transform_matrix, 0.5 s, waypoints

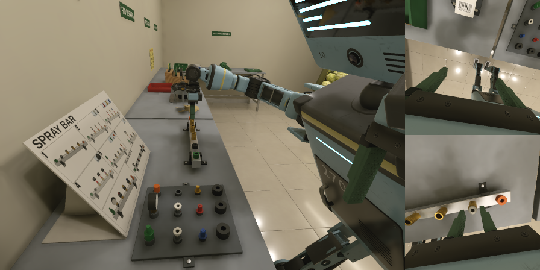R 465 -611 962, 0 0 -100, 1 -100 0, 33. L 316 244 1147, 0 0 -100, 0 -100 0, 110. Base. Camera 521 351 1303, -11 -90 -42, -99 10 4
right matrix: 1.000 0.013 -0.005 0.465 0.013 -1.000 -0.002 -0.611 -0.005 0.002 -1.000 0.962; gripper: 0.033
left matrix: 1.000 0.002 -0.004 0.316 0.002 -1.000 0.004 0.244 -0.004 -0.004 -1.000 1.147; gripper: 0.110
base: 0.000 0.000 0.000

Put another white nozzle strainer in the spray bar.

right matrix: 1.000 0.010 -0.006 0.474 0.010 -1.000 -0.001 -0.512 -0.006 0.001 -1.000 0.972
left matrix: 1.000 0.001 0.000 0.317 0.001 -1.000 -0.001 0.245 0.000 0.001 -1.000 1.147
